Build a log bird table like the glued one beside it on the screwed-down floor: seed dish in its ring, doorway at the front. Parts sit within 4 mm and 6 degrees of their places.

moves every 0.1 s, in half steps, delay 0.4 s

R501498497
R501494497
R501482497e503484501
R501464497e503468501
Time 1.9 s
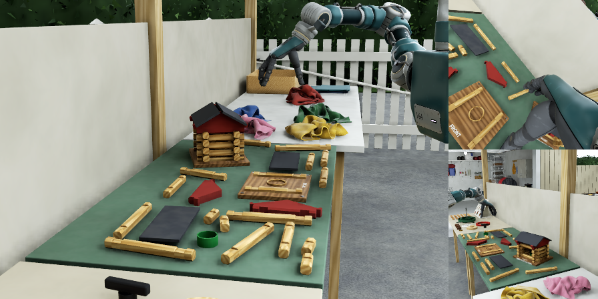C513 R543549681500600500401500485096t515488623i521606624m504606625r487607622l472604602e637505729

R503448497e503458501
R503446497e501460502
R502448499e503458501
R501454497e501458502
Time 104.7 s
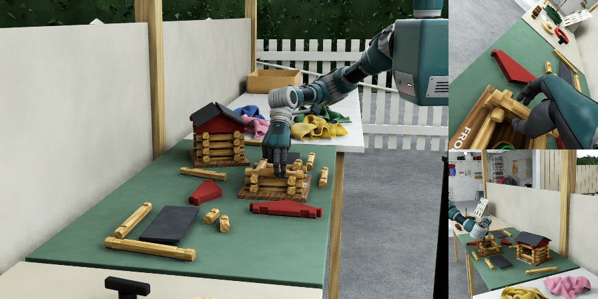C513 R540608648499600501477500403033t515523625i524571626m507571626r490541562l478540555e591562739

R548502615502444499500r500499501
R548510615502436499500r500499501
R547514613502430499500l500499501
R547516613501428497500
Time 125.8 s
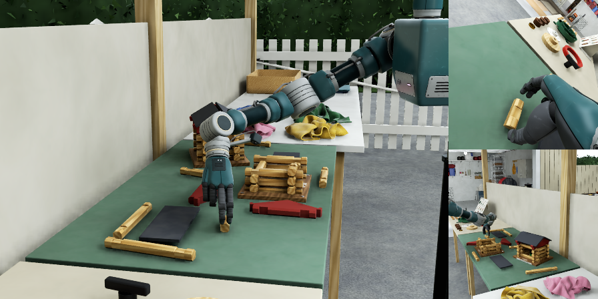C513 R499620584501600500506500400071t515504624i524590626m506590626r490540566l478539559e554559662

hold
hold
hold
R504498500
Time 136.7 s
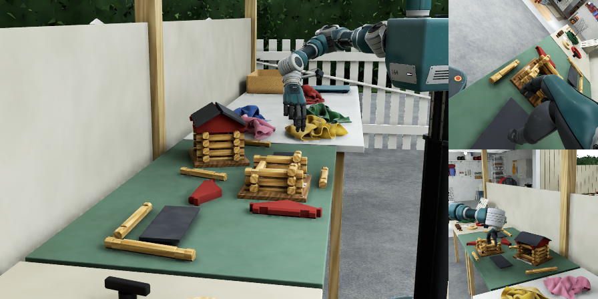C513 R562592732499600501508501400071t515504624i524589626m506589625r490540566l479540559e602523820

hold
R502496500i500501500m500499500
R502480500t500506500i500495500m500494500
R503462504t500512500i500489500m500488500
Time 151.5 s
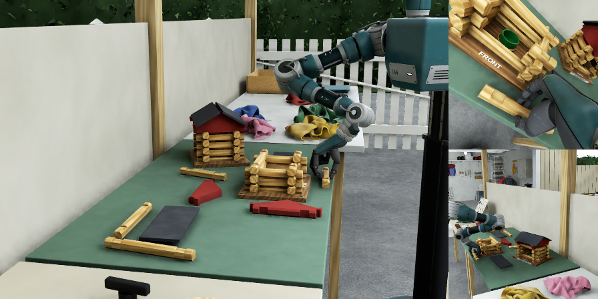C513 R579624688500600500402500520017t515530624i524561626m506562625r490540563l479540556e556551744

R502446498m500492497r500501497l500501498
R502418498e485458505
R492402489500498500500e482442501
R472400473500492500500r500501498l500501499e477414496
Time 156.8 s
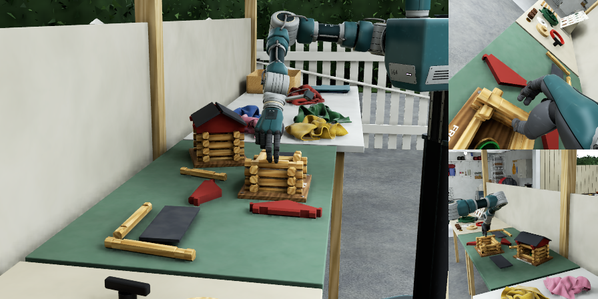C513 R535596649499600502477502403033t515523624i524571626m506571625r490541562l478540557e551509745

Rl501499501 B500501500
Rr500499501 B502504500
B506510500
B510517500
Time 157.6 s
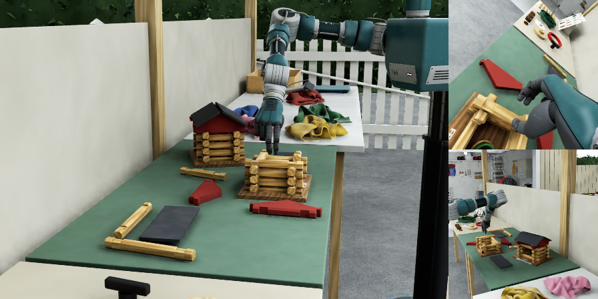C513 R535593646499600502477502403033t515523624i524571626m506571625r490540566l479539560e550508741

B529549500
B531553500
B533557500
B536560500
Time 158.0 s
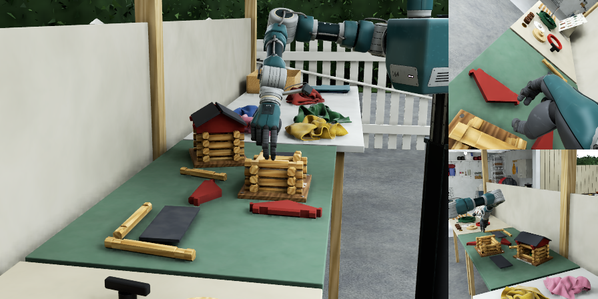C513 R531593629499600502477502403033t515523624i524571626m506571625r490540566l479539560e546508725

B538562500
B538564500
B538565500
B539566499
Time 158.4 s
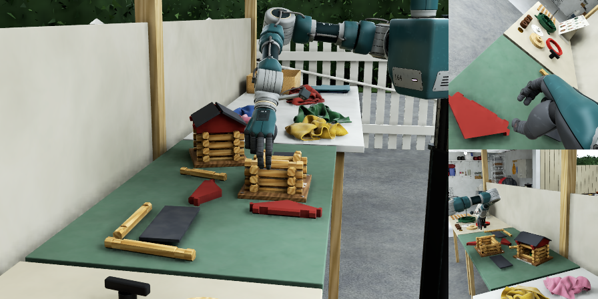C513 R525593603499600502477502403033t515523624i524571626m506571625r490540566l479539560e541508699

B539565499
B538563500
B536560501
B534557500
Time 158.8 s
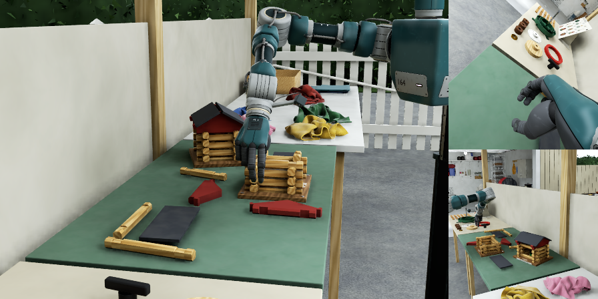C513 R519593573499600502477502403033t515523624i524571626m506571625r490540566l479539560e534508669

B531554499
B529549499
B526544500
B523538500
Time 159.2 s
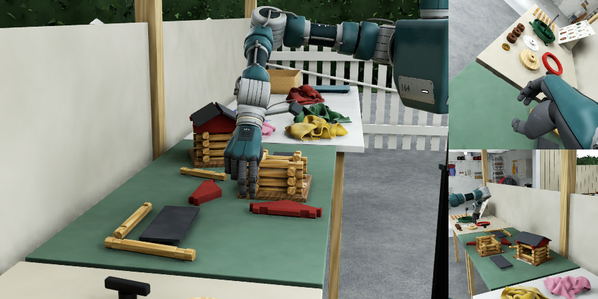C513 R512593544500600502477502403033t515523624i524571626m506571625r490540566l479539560e528508641

B518531500
B514524500
B510518500
B507511500
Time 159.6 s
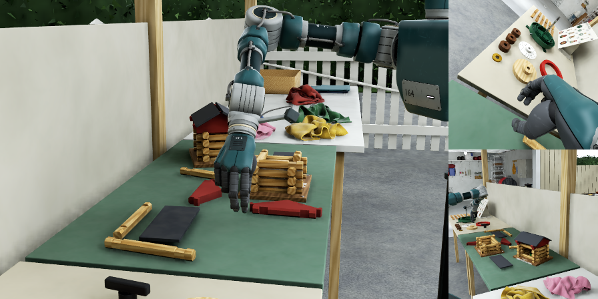C513 R508593523499600502477502403033t515523624i524571626m506571625r490540566l479539560e523508620

hold
hold
hold
hold
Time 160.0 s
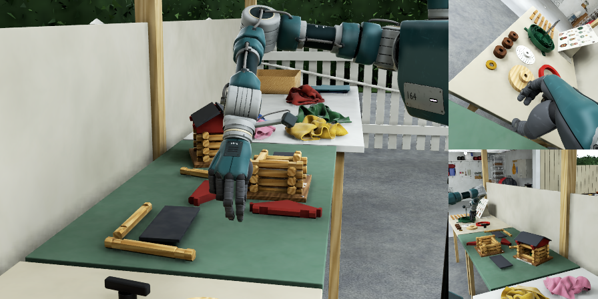C513 R506593514499600502477502403033t515523624i524571626m506571625r490540566l479539560e522508611

hold
hold
hold
hold
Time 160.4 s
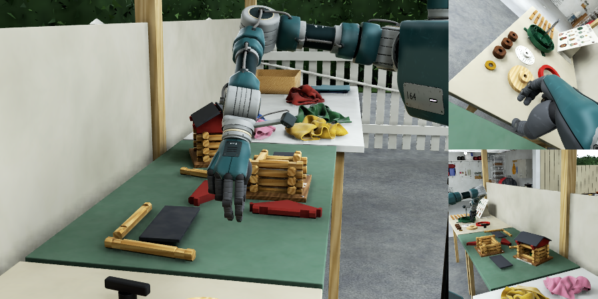C513 R506593515499600502477502403033t515523624i524571626m506571625r490540566l479539560e521508611

hold
E488500
E461500
E430500
E410500
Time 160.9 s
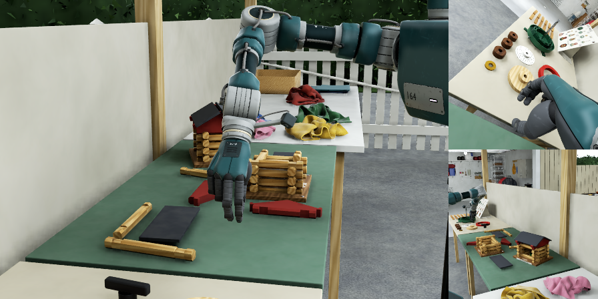C513 R506593514499600502477502403033t515523624i524571626m506571625r490540566l479539560e521508611

E411500
E435500
hold
hold
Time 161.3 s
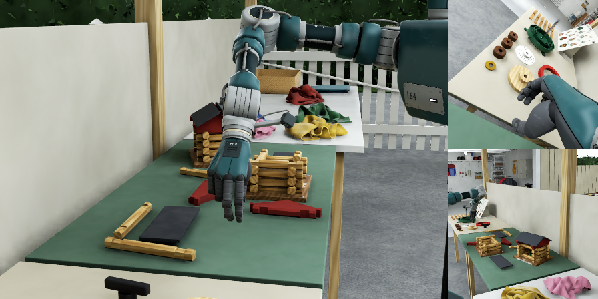C513 R506593514499600502477502403033t515523624i524571626m506571625r490540566l479539560e521508611

hold
hold
hold
hold
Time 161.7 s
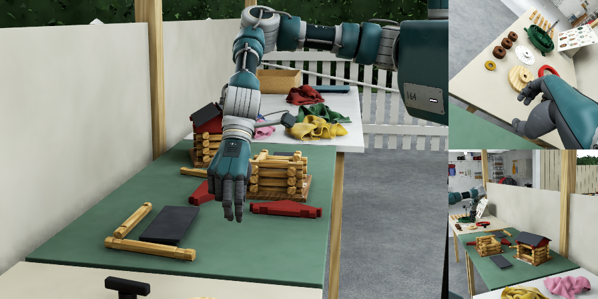C513 R506593514499600502477502403033t515523624i524571626m506571625r490540566l479539560e521508611

R503480498
R502464506500502500500
R497462544500510500500
R492478588500520500500e515470578
R489496620500536500500e522478601
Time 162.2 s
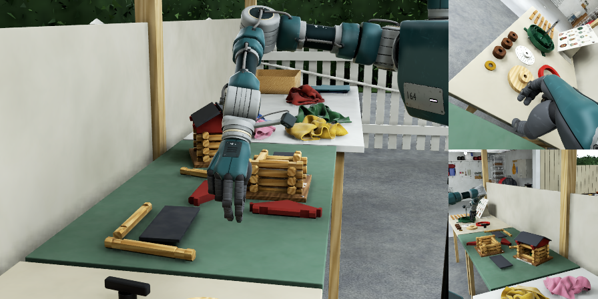C513 R506592514500600502477502403033t515523624i524571626m506571625r490540566l479539560e521508611

R488508633502550499500e526514617
R488516635502562499500e532542625
R486520634502568499500e538544613
R485518632503572500500e544532601
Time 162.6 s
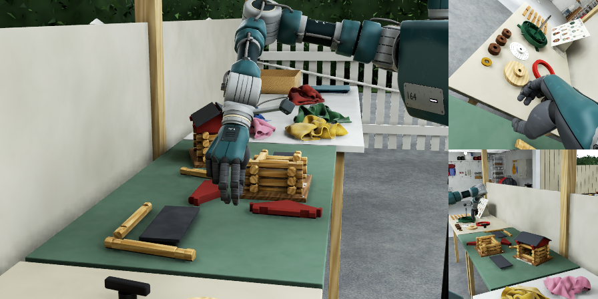C513 R504587529499600502463501407033t515523624i524571626m506571625r490540566l479539560e524502625

R487520631503576500500e547530587
R487520631503578500500e548526579
R486520629503580500500e543522563
R486518627503580500500e541520552
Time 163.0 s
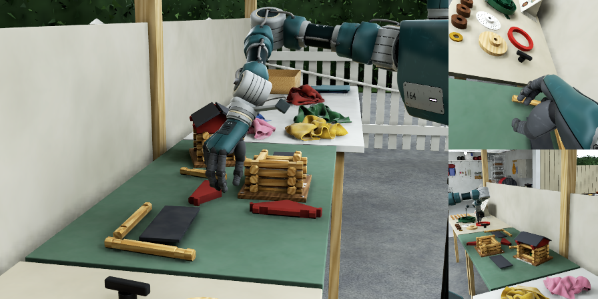C513 R500590557500600502426501433033t515523624i524571626m506571625r490540566l479539560e532510649

R485518622503580500500e536520543
R487520621502580499500e533518535
R487518621502580499500e528510529
R486518619502580499500
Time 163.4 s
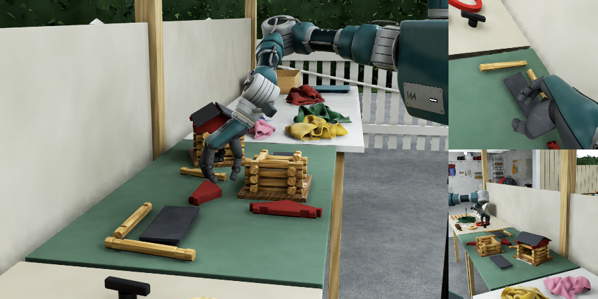C513 R497594583500600501401500483033t515523624i524571626m506571625r490540566l479539560e541515663

R486516619503580500500
R486518619503580500500
R487518621502582499500
R485516622502580499500e513502508
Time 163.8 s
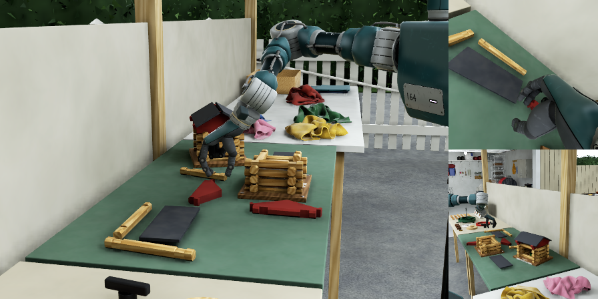C513 R493597608501600500407501538033t515523624i524571626m506571625r490540566l479539560e548517670

R485516625503580500500
R484516628503580500500
R488518633503580500500
R486516637501576502500
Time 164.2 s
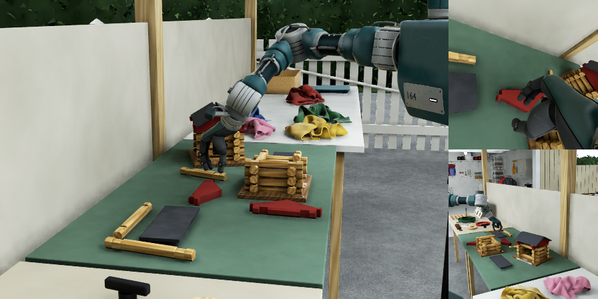C513 R490601633501600500442501582033t515523624i524571626m506571625r490540566l479539560e552520673

R486516637501572502500e490506493
R485518635501568502500
R485518632502564503500
R486522627503554500500
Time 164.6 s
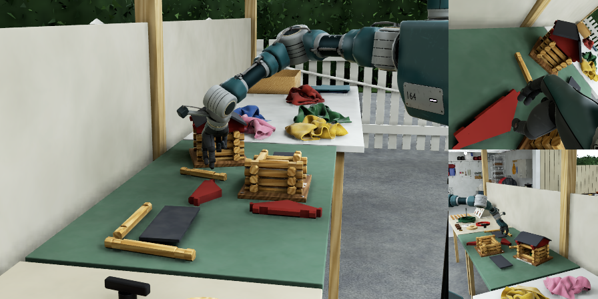C513 R486605660501600500494500600033t515523624i524571626m506571625r490540566l479539560e553521674

R488524615503544500500
R492526580502526503500
R499526546502510503500
R501516519
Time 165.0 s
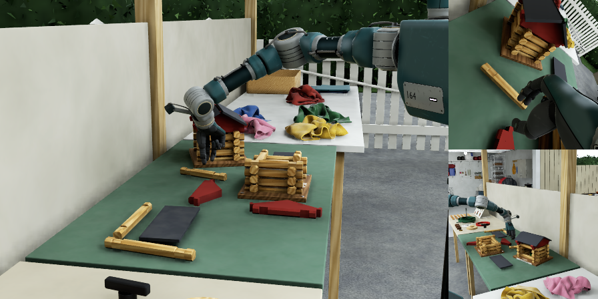C513 R483610687501600499539500592033t515523624i524571626m506571625r490540566l479539560e548525670

hold
hold
hold
hold
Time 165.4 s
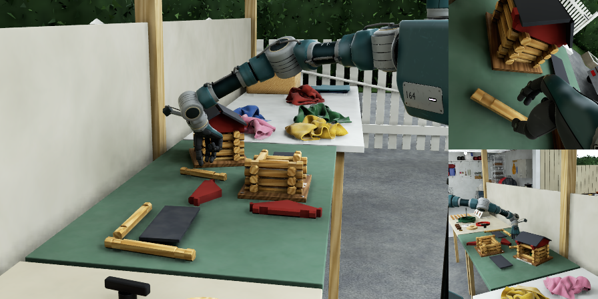C513 R481615699500600500549500587033t515523624i524571626m506571625r490540566l479539560e544530665

hold
R504496499
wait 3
R499508496
R494518495
R491528494
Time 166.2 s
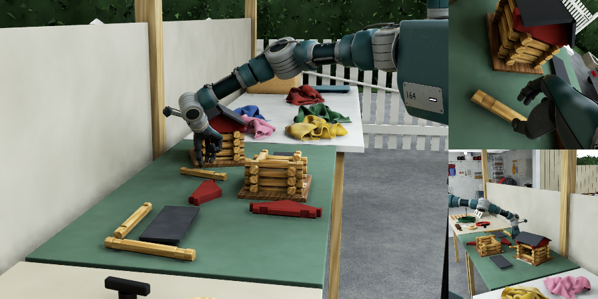C513 R481615699500600500549500587033t515523624i524571626m506571625r490540566l479539560e544530665

R492530496
R499530498500498500500
R504524499
R504512499
R503502498
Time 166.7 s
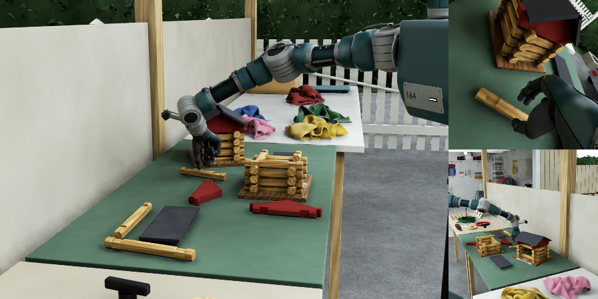C513 R479620698500600500549500587033t515523624i524571626m506571625r490540566l479539560e541535661

hold
hold
Rt500503500i500496500m500498500
Rt500505500i500494500m500495500
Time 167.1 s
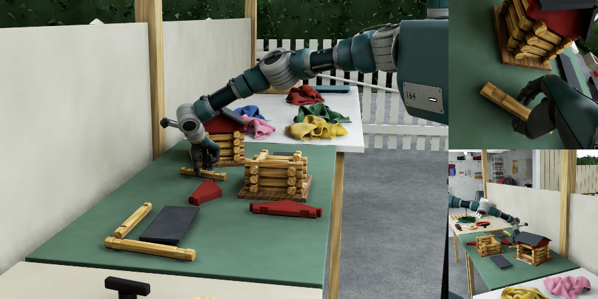C513 R479624698500600500548500587033t515523624i524571626m506571625r490540566l479539560e540537659

Ri500494500
Rt500504500i500493500m500495500
Rt500504500i500493500m500495500
Rt500504500i500493499m500495500
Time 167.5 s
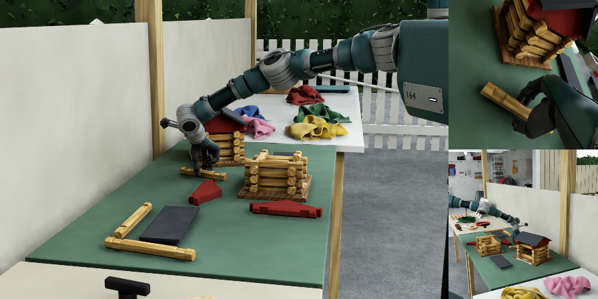C513 R479625698500600500548500587028t515525624i524568626m506569625r490540566l479539560e540538659

Rt500499500i499499499m500495500
Rt500502499i499496499m500499500
Rt501511497i499494498m500498498r500500499l500501499
Rt501519495i499490498m500495497r500500497l501500497
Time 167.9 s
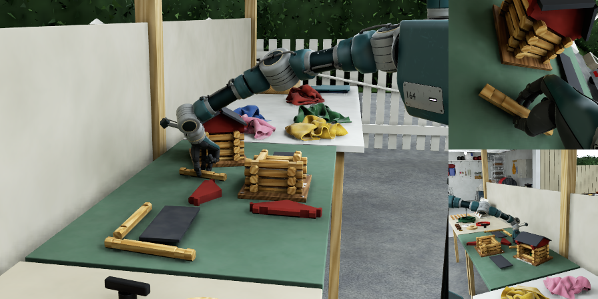C513 R479624698500600500548500587019t515528625i524562626m506563625r490540566l479539560e540537659

Rt502523493i498489496m500492496l501500497
Rt502521493r500500497l501500497
R506494498i498488496m499491497r500500497l501500497
R506480498m499491496r500500497
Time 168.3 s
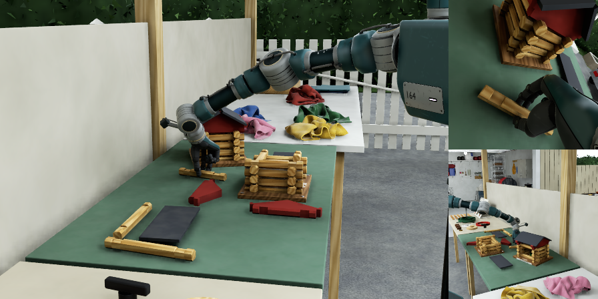C513 R478625698500600500548500587017t515529624i524560626m506562625r490540565l479539559e540538659

R506458498t503520494r500500497l500500498e505470514
R512430496500498500500
R524408492500496500500r500501497l500501498
R552404489500492500500
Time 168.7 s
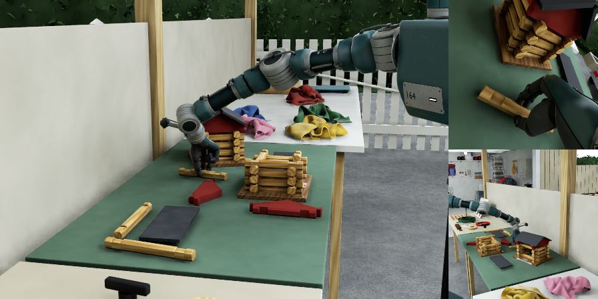C513 R479623698500600500548500587017t515530624i525560626m506562625r490540561l479539555e540536660

R575414487499488498500
R598432485499484498500r500501499l500501499
R613448482499482498500
R626466479497482500500
